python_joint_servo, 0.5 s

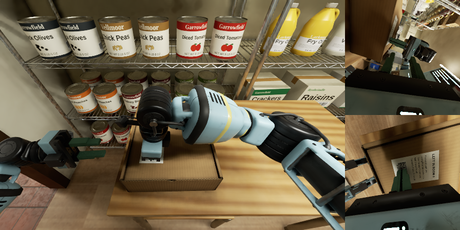R joints 102 7 -76 102 -104 97 0, 417 66 919, 3 14 -99, 100 2 3, 3. L joints 29 51 -3 114 134 -65 25, 409 216 972, 9 -100 -3, 14 -2 99, 40. Torso joints 400. Base. Head 0 44. Camera 198 0 1309, 72 0 -69, 0 -100 0
right.servo_j([1.786, 0.119, -1.324, 1.777, -1.821, 1.686, 0.003])
right.gripper.move(0.003)
left.servo_j([0.498, 0.883, -0.047, 1.995, 2.339, -1.142, 0.433])
left.gripper.move(0.040)
torso.move(0.400)
base.move(0.000, 0.000, 0.000)
head.move(0.001, 0.768)

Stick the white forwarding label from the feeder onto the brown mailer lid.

right.servo_j([1.788, 0.118, -1.323, 1.753, -1.823, 1.680, -0.021])
right.gripper.move(0.006)
left.servo_j([0.500, 0.883, -0.048, 1.993, 2.339, -1.143, 0.433])
